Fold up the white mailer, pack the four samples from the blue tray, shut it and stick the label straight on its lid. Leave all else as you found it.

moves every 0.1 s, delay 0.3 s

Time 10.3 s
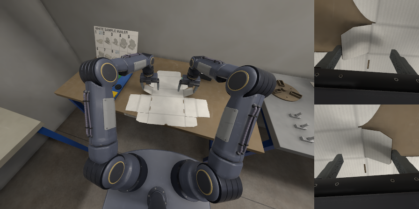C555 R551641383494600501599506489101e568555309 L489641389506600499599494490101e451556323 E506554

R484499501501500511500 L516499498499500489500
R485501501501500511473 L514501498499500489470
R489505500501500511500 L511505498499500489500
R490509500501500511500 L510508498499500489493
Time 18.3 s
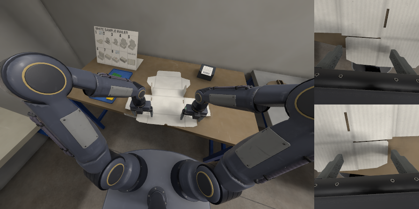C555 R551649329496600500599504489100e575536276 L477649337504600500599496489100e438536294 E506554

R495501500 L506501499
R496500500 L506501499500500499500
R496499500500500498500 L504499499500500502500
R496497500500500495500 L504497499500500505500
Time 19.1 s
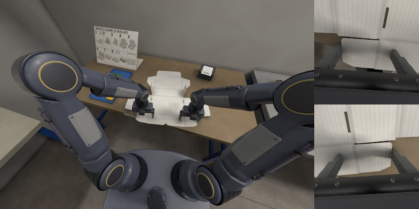C555 R550652329503600500599497489102e572536280 L479652337497600500599503489101e442537297 E506554

R498493499501499504500 L502494499500500496500
R505505499501500511500 L495505500499501489500
R507513499501500515500 L494513500498500485500
R503512499502500514500 L496512500498500485500
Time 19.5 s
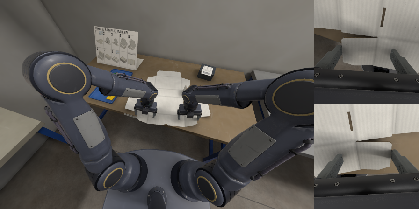C555 R548647329517599498598483489101e566535281 L480647336484599502598517490102e448536296 E506554

R499507499502500509500 L501507499499500490500
R495501500 L504501499
R495496500500500501500 L505495498
R495491500 L505490499
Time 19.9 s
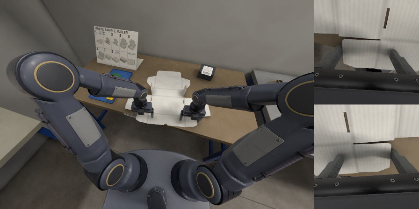C555 R550652329498600500599502489100e573536279 L478652337503600499599497489100e440537296 E506554

R493484500 L506485499
R491480500 L509480498
R488477501500500503500 L513477498500500498500
R484477501501500505494 L516477498500500496494
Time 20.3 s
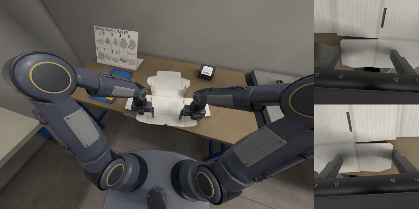C555 R549650329497600500599503489102e573536278 L479650336504600499599496489102e439536296 E506554

R481482501501500506500 L518482498500500494500
R479486502501500507475 L520486497500501492475
R480492502501500509500 L520492497499500491500
R481496501501500510469 L519496497499500489460
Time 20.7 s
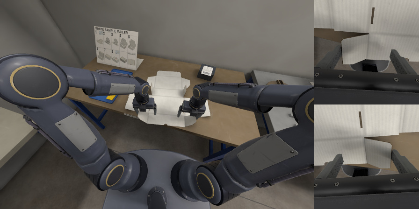C555 R546641329494600501599506489101e574534273 L483642336505600499599495490101e438535291 E506554

R484499501501500511500 L517499497499500489468
R486501501502500511473 L514501498499500489463
R489505500502500511500 L511505498499500489500
R490509500501500511500 L509509498499500489490
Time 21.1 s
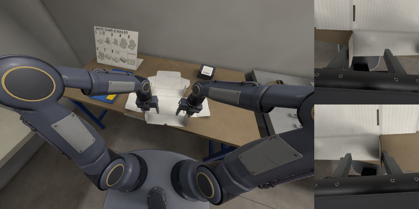C555 R536638330480598502597520489056e575534271 L492638335520598498597480489066e436535290 E506554

R489512500501500510500 L510512498499500490500
R489513500501500509500 L511513498499500491500
R490512500501500508500 L509512498499500492500
R493511500501500507500 L507511498499500493500
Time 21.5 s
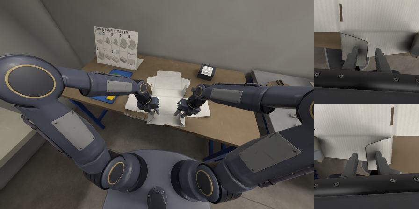C555 R532641331465594504593535489035e577535273 L497641335535594497593465490034e434536292 E506554

R495509500501500505500 L505509499500500495500
R497508499500500503500 L503508499500500497500
hold
L500501499500500499500
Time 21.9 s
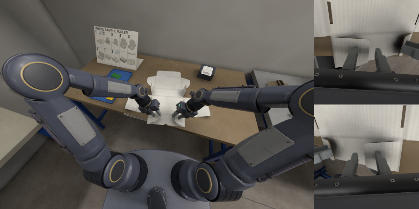C555 R528646331455589505589545490035e579538278 L500646334545589495589455490034e433539298 E506554

R500500499
hold
L500500499
hold
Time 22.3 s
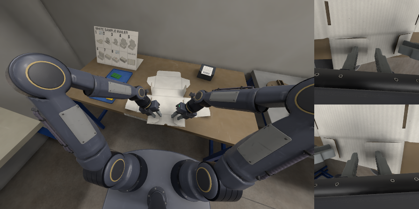C555 R527647331454588505588547490035e580539280 L501647334547588495588453490034e432540300 E506554

hold
L500501499
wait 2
R500482500 L500488499
R500464500 L500475499
R501450503500499499500 L500463499
R504450509499499497500 L499459499501500501504
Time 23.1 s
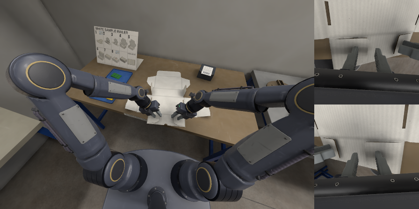C555 R527647331454588505588547490035e580539280 L501647334547588495588453490034e432540300 E506554

R514466526498499490500 L494464501507498504500
R524485542496499484500 L489473502514496508500
R527496551495500481500 L484487503519495512500
R528498554494500481500 L481495503523495514504
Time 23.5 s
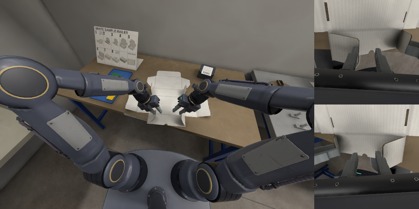C555 R528629333455589504589545491035e579535269 L501634334546589496588454490034e430536290 E506554

R525499554495499484500 L480499502524495513497
R521501554495499487500 L481499502523495513500
R519503555495499489500 L481499502523494513500
R516505553494499491500 L482499503523494513500
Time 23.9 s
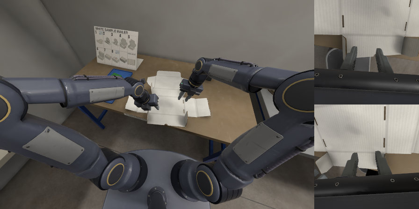C555 R539625353479598497597521489035e573539285 L494627335531592522595471486038e428533275 E506554

R512511540492499494500 L486505503520496509500
R507517523491499497500 L493511502514498505500
R504513510494500499500 L497509500507499502500
hold
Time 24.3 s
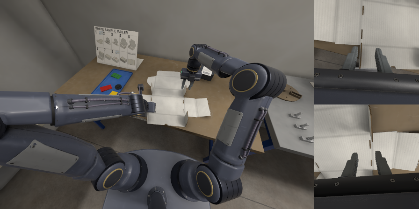C555 R548626377495599488599504489035e565552308 L486627336511583554599494488035e427532270 E506554

R500499499500500500500 L500499499501499500500
hold
L500500499
hold
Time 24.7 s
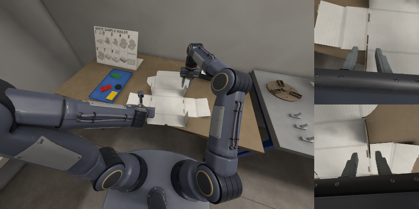C555 R550631382497598479599500489035e562562317 L484630337507576564599500489035e430532272 E506554

hold
hold
L500499499
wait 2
R500509498495500500488 L500508500502500500488
R501518498490500501500 L500517500504500500500
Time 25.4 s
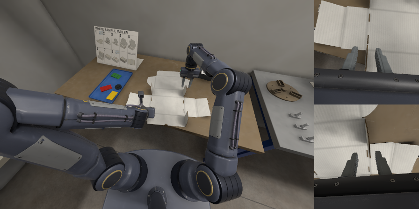C555 R550631383498598479599500490035e561563318 L484630337507576565599500490035e430532273 E506554

R501523498488500501500 L501521500505500499500
R501520497490500501500 L501519499505500499500
R500512497494500501500 L501512498
L501504498502500500500
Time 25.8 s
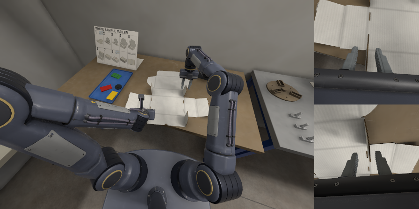C555 R550634383497596472599500489035e561568322 L484634337507574567599500490035e434532277 E506554

hold
R500500499500500499476 L500499499500500500476
R500500499
hold
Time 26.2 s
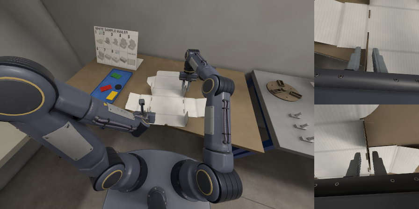C555 R550640382496593463599500489023e560576326 L485640337507571571599500490023e440532283 E506554

hold
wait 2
R500499498504500500500 L499500501496500501500
R500498496508500499500 L499499503492500501500
R499498494512500499500 L499499506486499502500
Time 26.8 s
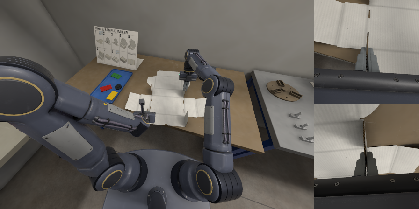C555 R550640382496593463599500489002e559576326 L485639337507571570599500490002e440532283 E506554

R499498492515500498500 L500499508481499502500
R499497491517499498500 L500499511478499502500
R499498490518499498500 L500499512478499502500
R499498489519499499500 L501500513476499502500
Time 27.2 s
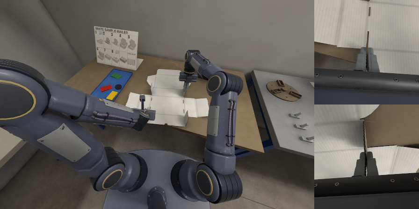C555 R550640381497595470599500489002e562567321 L485639338507576564599500489002e437532281 E506554

R498499488520499499500 L501502513475499502500
R498499488519499498500 L502504513475499502500
R498500488518499498500 L502505512475499503500e508519545
R498501489518499498500 L502507512476499503500
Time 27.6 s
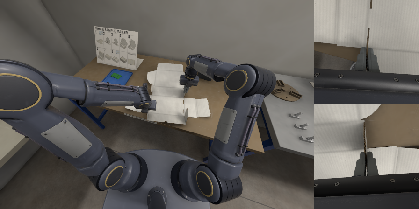C555 R550639378500600500599500489002e565551306 L485638343503595532599500489002e436534287 E506554

R498503489517499499500 L502509511479499502500
R497505487509499499500 L501510511488499501500
R497507484502499500500 L501512512
R496511482 L501514512
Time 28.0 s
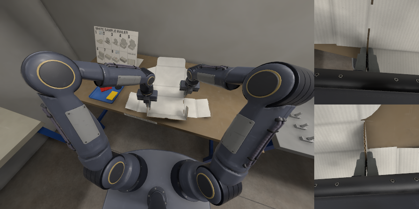C555 R549639373504595530599499488002e566541293 L486639348499600493599500489002e439541304 E506554

R496513482 L502514510
R496515483 L501515509
R496516485 L501516508
R497517486 L501516506
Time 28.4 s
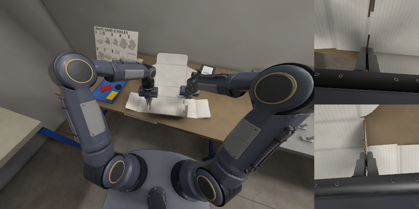C555 R549641369505592540599500488003e564538287 L486642353498598481599500489002e442547313 E506554

R497516489 L501515504
R497516491 L501513502
R498514493 L501512501
R498511496 L500511500
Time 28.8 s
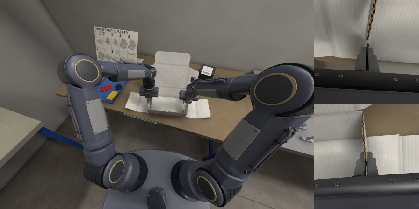C555 R548645364504592540599500488003e563537287 L487646357498598481599500489003e443549317 E506554

R498509497 L500508498
hold
L500507497
hold
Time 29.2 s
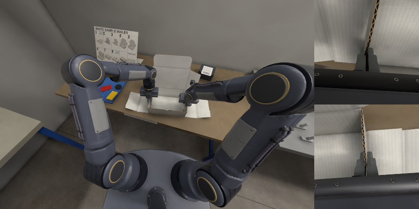C555 R548648362505591540599500488002e561537287 L487648359498598482599500489003e444551318 E506554

hold
L500504497501499500527
L500502497
L500502497
L500499497
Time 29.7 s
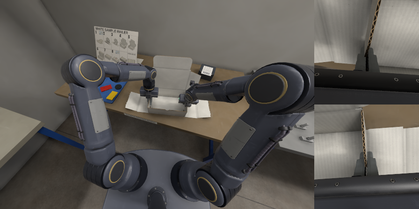C555 R548649361505592539599500489002e561537288 L487648359498598482599500489003e444551318 E506554

L499481495505500500500
L499460491508503499540
L499447485510516498540
L498446482510531498540
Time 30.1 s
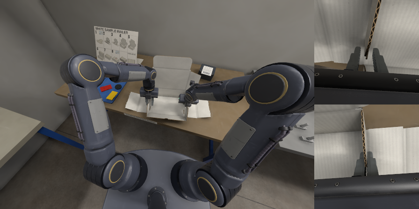C555 R548649361505592539599500489002e561537287 L487648358499598483599500490025e444550317 E506554

L498457483508543498538
L498473486506549500500
L498488489505552501500
L499496490504553502500
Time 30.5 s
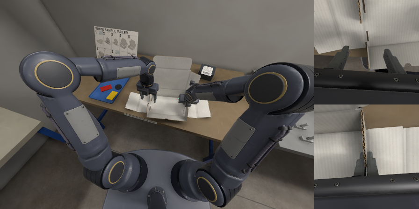C555 R548649361504592539599500489002e561537288 L486626352499600498591500460079e437540302 E506554

L499500491504553503500
L500502492505551503500
L500512494503537502500
L500521496502522501500
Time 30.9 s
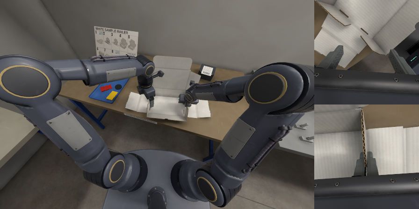C555 R548649361504592539599500489002e561537288 L486622347499600506538506408096e432537294 E506554

L500516498501510500500
L500506499
L500500499500500500500
L500500499
